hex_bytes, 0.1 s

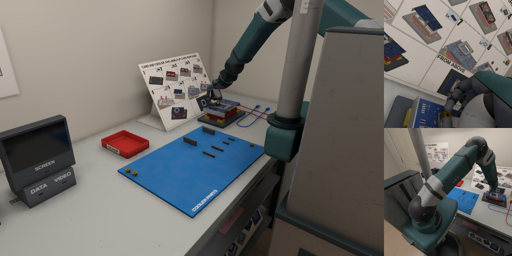R 106 411 1109, 0 100 0, -47 0 88, 1, tips 16 35 106, 21 58 109, 6 45 69. Base. Camera 478, 1 43 90, 100 -2 0

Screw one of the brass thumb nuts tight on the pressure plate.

800800800800800800FFF8017DA8107F882880D800800800800800800
